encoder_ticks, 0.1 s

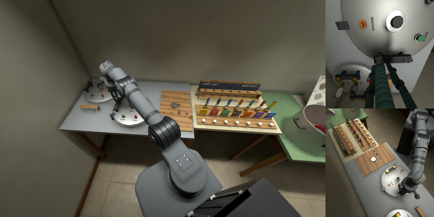R joints -5 -5 75 29 -22 78 72, 777 120 110, 17 3 -99, -98 -12 -17, 42. Torso joints 825. Base. Head -28 51. Camera 7 133 833, 55 -30 -78, -47 -88 0
1985,1990,2901,2377,1794,2941,2862,42,825,0,0,2048,1729,2630

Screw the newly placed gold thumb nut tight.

2001,1972,2907,2365,1795,2947,2532,42,825,0,0,2048,1729,2630
